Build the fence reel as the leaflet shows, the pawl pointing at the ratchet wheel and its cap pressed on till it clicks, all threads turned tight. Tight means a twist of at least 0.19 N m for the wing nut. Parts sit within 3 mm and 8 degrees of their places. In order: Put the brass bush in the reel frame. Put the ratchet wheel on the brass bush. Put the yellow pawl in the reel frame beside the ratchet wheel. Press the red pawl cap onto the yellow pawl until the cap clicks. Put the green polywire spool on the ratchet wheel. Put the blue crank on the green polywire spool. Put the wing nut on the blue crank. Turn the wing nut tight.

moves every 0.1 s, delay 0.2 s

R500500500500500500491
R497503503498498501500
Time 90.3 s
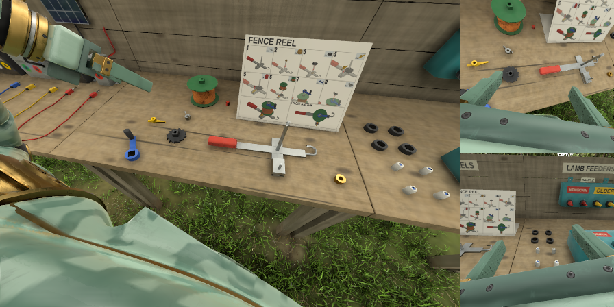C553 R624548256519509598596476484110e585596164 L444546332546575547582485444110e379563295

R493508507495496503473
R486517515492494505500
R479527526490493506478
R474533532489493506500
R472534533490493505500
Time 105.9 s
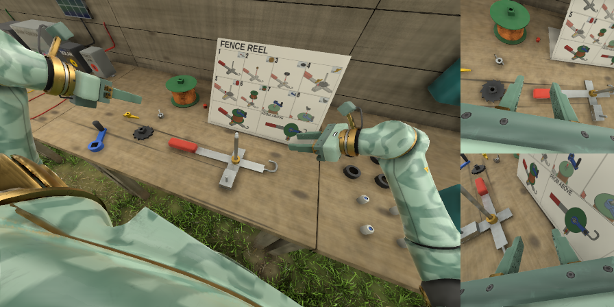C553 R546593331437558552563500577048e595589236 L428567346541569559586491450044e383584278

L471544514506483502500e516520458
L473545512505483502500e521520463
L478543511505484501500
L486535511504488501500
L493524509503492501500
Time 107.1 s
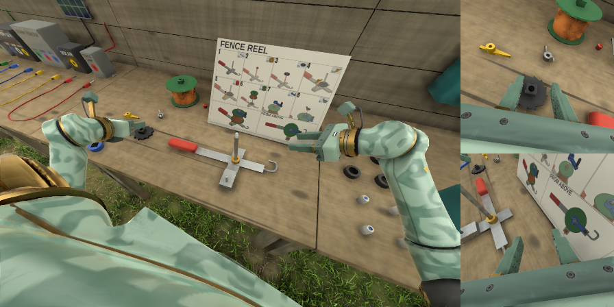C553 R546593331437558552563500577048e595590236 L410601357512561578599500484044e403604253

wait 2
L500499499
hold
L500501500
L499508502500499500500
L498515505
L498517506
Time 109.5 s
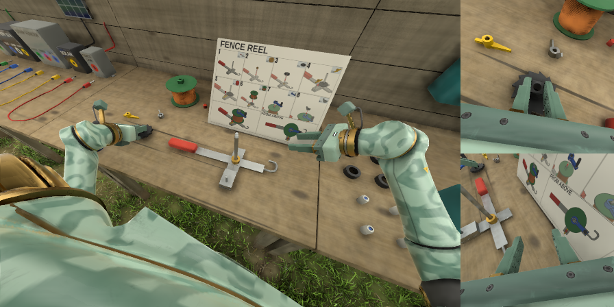C553 R546593331437558552563500577048e595590236 L409608360512561578599500485021e406606252

L514476495501515500500e483490508
L522474492500518500500e481487509
L529475490500519500500
L534476488500520500500
L538478487500520500500
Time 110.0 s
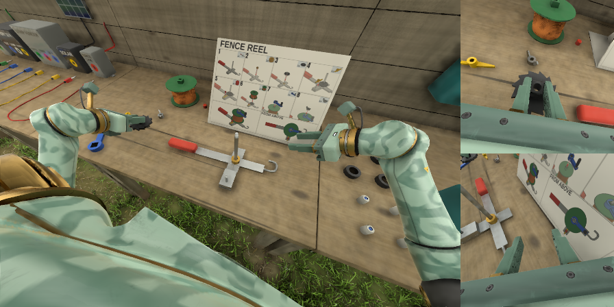C553 R546593331437558552563500577048e595590236 L417594358530561574592500462021e397600257

L540479486500519500500
L543480484500519500500e493492519
L545481483500520500500
L546481483500520500500
L546482483500519500500
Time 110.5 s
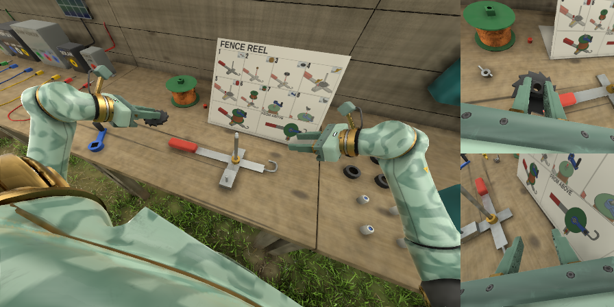C553 R546593331437558552563500577048e595590236 L439583350554561558573500431021e390594265

L547483482500519499500
L547483482501519499500e504491534
L546484482501519500500e506490537
L546486482500519500500e508487538
L546486482500520499500e511486539
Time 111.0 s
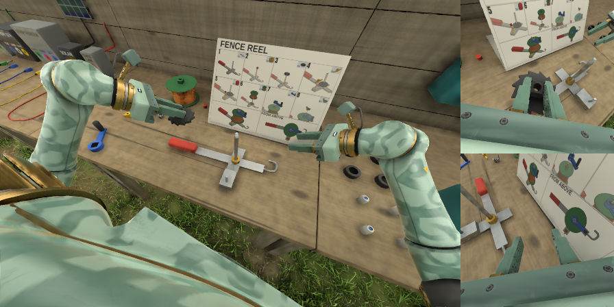C553 R546593331437558552563500577048e595589236 L464573341571561535544500410021e388588281

L543487483500519499500e515487538
L541490484500519499500e519489536
L539491485500519499500e523491533
L536494486500519499500e526494530
L533497486500519499500e527497525
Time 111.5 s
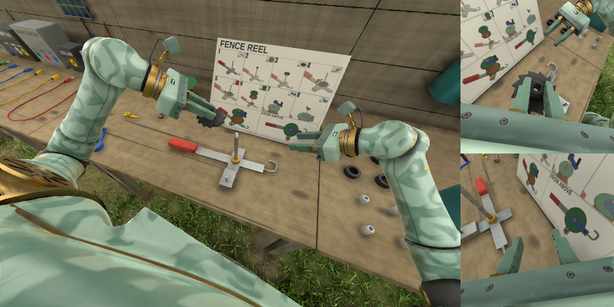C553 R546593331437558552563500577048e595589236 L489567332579561506508500400021e394580302

L527502489500518499500e525499519
L520506491500517500500e520500513
L512508493500514500500
L505508497500509499500
L501505498500505499500
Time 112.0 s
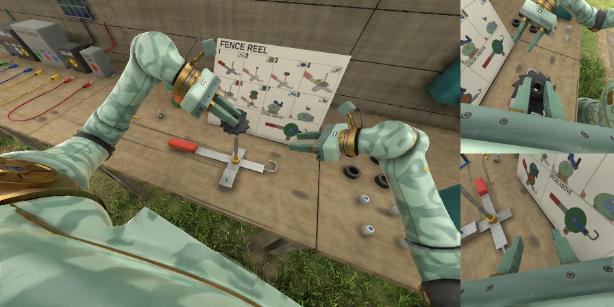C553 R546593331437558552563500577048e595590236 L503568326577560479474500403021e407578314

hold
hold
L500500500
L500502499
L500504498
L500505498
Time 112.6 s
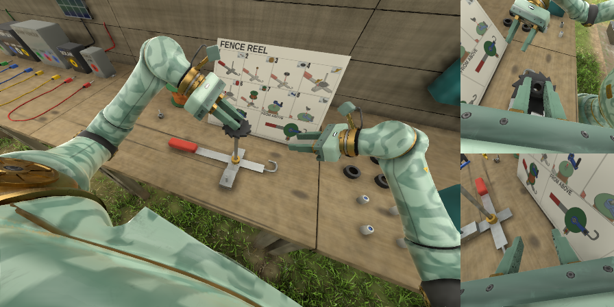C553 R546594331437558552563500577048e595590236 L504570325576560474468500405021e409579315

L500504498
L500504498
L500505498
L500505499
L499505500
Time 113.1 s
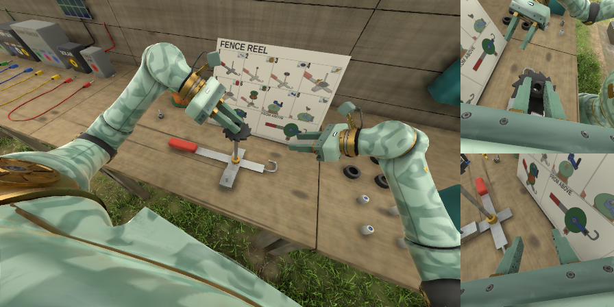C553 R546594331437558552563500577048e595590236 L504573324576560474468500405021e408580313

L499505500499500501500
L500505499
L500505499500500500500
L500505500
L500505500
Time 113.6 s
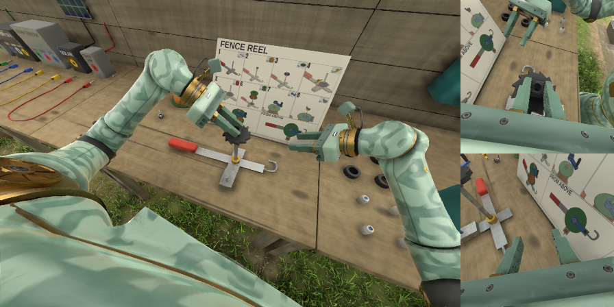C553 R546594331437558552563500577048e595590236 L504576324575560474468499405021e407581312

L500505499
L500505499
hold
hold
hold
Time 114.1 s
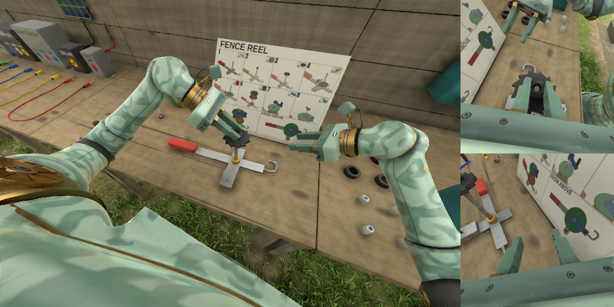C553 R546594331437558552563500577048e595590236 L504579324576560474468499405021e407582310

L500512500
L500525500
L500532500
L500534501500501500500e497513486
L500533500e499513486
